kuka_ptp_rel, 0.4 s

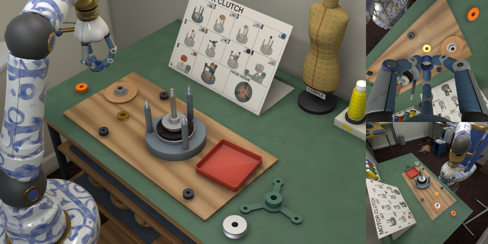R joints 2 17 38 90 -11 77 16, 443 210 1013, 0 -1 -100, 93 37 0, 23, tips 0 -20 146, 16 9 146, -17 10 146. Torso joints 426. Base. Camera -227 -881 1872, 50 56 -66, 71 -70 -5

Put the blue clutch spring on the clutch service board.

PTP_REL {A1 -3.84, A2 5.33, A3 0.39, A4 9.00, A5 -4.68, A6 -12.96, A7 -0.23}
GRIP(7.6)
SET_thumb({thumb_x 0.0, thumb_y 1.8, thumb_z 0.0})
